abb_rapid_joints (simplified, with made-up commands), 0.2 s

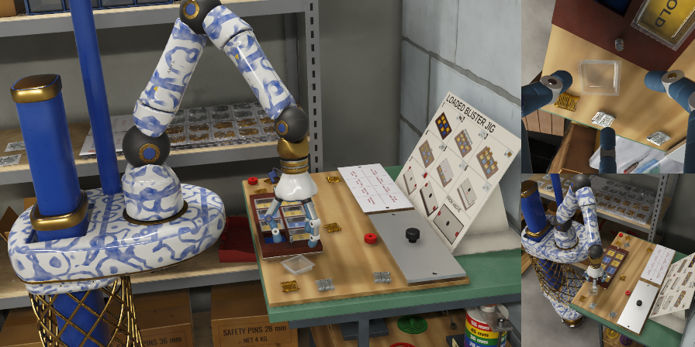R joints -10 23 -43 124 18 36 -40, 384 -197 89, 0 -11 -99, 100 -7 1, 78, tips 0 -47 147, 41 24 147, -41 23 147. Torso joints 543. Base. Camera 195 -1430 766, 8 92 -39, 99 -12 -6
MoveAbsJ [-10.1,23.4,-43.4,124.5,17.7,35.8,-40.3], v10, fine, tool0;
g_MoveTo 78.0;
Set_thumb [0.0,-46.9,146.8];
Set_index [40.8,24.0,146.6];
Set_middle [-40.7,23.1,147.0];
Set_torso [543.4];
Set_base [0.0,0.0,0.0];

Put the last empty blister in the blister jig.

MoveAbsJ [-5.5,24.1,-41.6,126.3,20.3,28.5,-44.3], v150, fine, tool0;
g_MoveTo 78.2;
Set_thumb [0.0,-46.8,146.8];
Set_index [40.4,23.9,146.5];
Set_middle [-41.0,23.2,147.0];
